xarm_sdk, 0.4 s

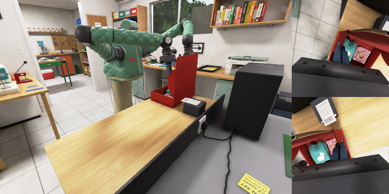R 779 -244 255, 22 -3 -97, -17 -99 0, 3. L 786 58 256, 22 2 -98, 13 -99 1, 2. Base. Camera 1289 -1026 468, -63 67 -39, 73 68 -2
right.set_servo_cartesian([778.7, -244.1, 255.2, -179.8, -13.0, -9.8])
right.set_gripper_position(24)
left.set_servo_cartesian([786.2, 57.6, 255.6, 179.6, -12.8, 7.5])
left.set_gripper_position(18)
base.move(0.0, 0.0, 0.0)

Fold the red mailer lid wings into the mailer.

right.set_servo_cartesian([776.1, -244.2, 254.1, -179.9, -14.0, -10.2])
right.set_gripper_position(37)
left.set_servo_cartesian([783.4, 59.2, 253.9, 179.7, -13.7, 7.8])
left.set_gripper_position(27)
